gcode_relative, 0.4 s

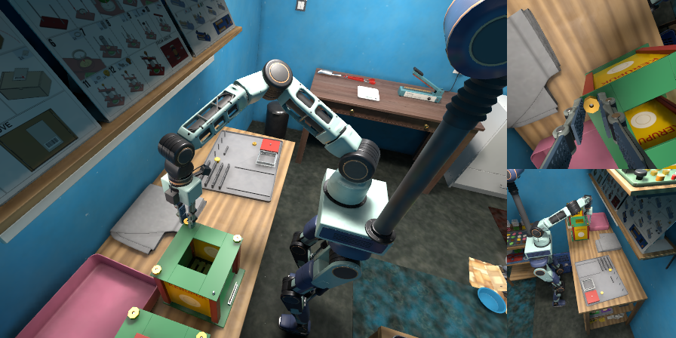R 504 263 236, 0 2 -100, -97 24 0, 23. Base. Camera 210 686 928, 16 -71 -68, -96 -28 7

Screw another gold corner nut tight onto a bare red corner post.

G91 G1 X0.2 Y0.1 Z-1.2 A-0.7 B0.8 C-50.5 S10.1
